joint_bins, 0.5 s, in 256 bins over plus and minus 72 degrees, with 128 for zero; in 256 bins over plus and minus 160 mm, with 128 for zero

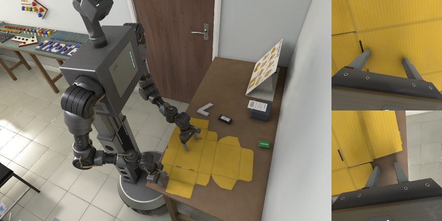R joints -22 10 -17 105 7 -67 15, 301 -234 794, 26 -1 -96, -5 -100 0, 41. L joints 0 -3 -33 84 16 -70 -6, 410 49 797, 24 -10 -96, -39 -92 0, 92. Torso joints 943. Base. Camera 618 -680 1944, -29 62 -73, 95 30 -13

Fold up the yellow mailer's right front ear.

130 130 120 129 137 126 127 93 128 128 129 127 127 129 128 213 128 128 128 128
